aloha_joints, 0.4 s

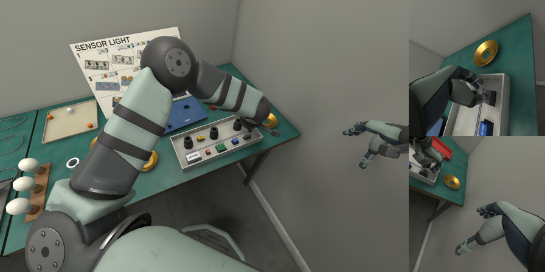R joints 163 -12 -34 121 -42 -12 -15, 467 -255 193, 0 0 -100, 97 23 0, 81, tips 13 -10 103, 18 89 104, 3 90 105, -11 90 102. L joints 123 -3 45 92 47 5 8, 556 9 34, 0 -2 -100, -100 -6 1, 20, tips 12 -23 104, 20 -55 105, 5 -56 105, -9 -34 55. Torso joints 623. Base. Head 22 54. Camera 115 27 547, 55 22 -81, 37 -93 0
[2.142, -0.059, 0.788, 1.601, 0.818, 0.086, 0.144, 0.24, 0.012, -0.023, 0.104, 0.020, -0.055, 0.105, 0.005, -0.056, 0.105, -0.009, -0.034, 0.055, 2.838, -0.211, -0.592, 2.109, -0.738, -0.202, -0.264, 1.00, 0.013, -0.010, 0.103, 0.018, 0.089, 0.104, 0.003, 0.090, 0.105, -0.011, 0.090, 0.102, 0.623, 0.000, 0.000, 0.000, 0.384, 0.944]

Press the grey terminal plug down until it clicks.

[2.154, -0.048, 0.816, 1.622, 0.857, 0.094, 0.149, 0.25, 0.013, -0.023, 0.104, 0.020, -0.056, 0.105, 0.005, -0.055, 0.105, -0.008, -0.034, 0.055, 2.850, -0.214, -0.595, 2.116, -0.741, -0.207, -0.267, 1.00, 0.013, -0.010, 0.103, 0.018, 0.089, 0.104, 0.003, 0.090, 0.105, -0.011, 0.090, 0.102, 0.622, 0.000, 0.000, 0.000, 0.384, 0.944]
